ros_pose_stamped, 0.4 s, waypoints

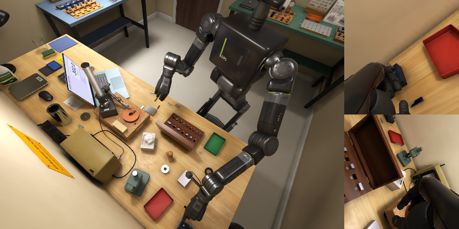R 402 -137 964, 18 -18 -97, 70 71 0, 4, tips 15 33 125, 15 61 126, 6 43 74, -10 40 66, -22 39 60. L 615 407 806, 6 2 -100, -94 -32 -6, 10, tips 18 -30 107, 18 -65 108, 6 -44 74, -10 -40 66, -21 -39 59. Base. Camera 731 359 1712, -35 -41 -84, -81 59 4
right_pose: {position: {x: 0.4020, y: -0.1371, z: 0.9642}, orientation: {x: 0.378, y: 0.917, z: -0.048, w: 0.120}}
right_gripper: {position: 0.0040}
right_thumb: {thumb_x: 0.0154, thumb_y: 0.0331, thumb_z: 0.1249}
right_index: {index_x: 0.0154, index_y: 0.0608, index_z: 0.1260}
right_middle: {middle_x: 0.0058, middle_y: 0.0432, middle_z: 0.0741}
right_ring: {ring_x: -0.0099, ring_y: 0.0404, ring_z: 0.0662}
right_little: {little_x: -0.0217, little_y: 0.0388, little_z: 0.0595}
left_pose: {position: {x: 0.6151, y: 0.4066, z: 0.8062}, orientation: {x: -0.812, y: 0.582, z: -0.020, w: 0.025}}
left_gripper: {position: 0.0096}
left_thumb: {thumb_x: 0.0175, thumb_y: -0.0295, thumb_z: 0.1066}
left_index: {index_x: 0.0175, index_y: -0.0646, index_z: 0.1077}
left_middle: {middle_x: 0.0064, middle_y: -0.0436, middle_z: 0.0742}
left_ring: {ring_x: -0.0096, ring_y: -0.0403, ring_z: 0.0657}
left_little: {little_x: -0.0215, little_y: -0.0391, little_z: 0.0593}
base: {forward: 0.0000, left: 0.0000, turn_left: 0.000}

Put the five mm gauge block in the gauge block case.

right_pose: {position: {x: 0.4023, y: -0.1371, z: 0.9640}, orientation: {x: 0.378, y: 0.917, z: -0.048, w: 0.120}}
right_gripper: {position: 0.0044}
right_index: {index_x: 0.0153, index_y: 0.0609, index_z: 0.1260}
right_middle: {middle_x: 0.0057, middle_y: 0.0432, middle_z: 0.0742}
right_little: {little_x: -0.0215, little_y: 0.0388, little_z: 0.0595}
left_pose: {position: {x: 0.6152, y: 0.4023, z: 0.8056}, orientation: {x: -0.810, y: 0.585, z: -0.019, w: 0.025}}
left_gripper: {position: 0.0091}
left_index: {index_x: 0.0172, index_y: -0.0641, index_z: 0.1083}
left_middle: {middle_x: 0.0063, middle_y: -0.0431, middle_z: 0.0741}
left_ring: {ring_x: -0.0097, ring_y: -0.0404, ring_z: 0.0657}
left_little: {little_x: -0.0213, little_y: -0.0390, little_z: 0.0593}
base: {forward: -0.0002, left: -0.0002, turn_left: 0.000}
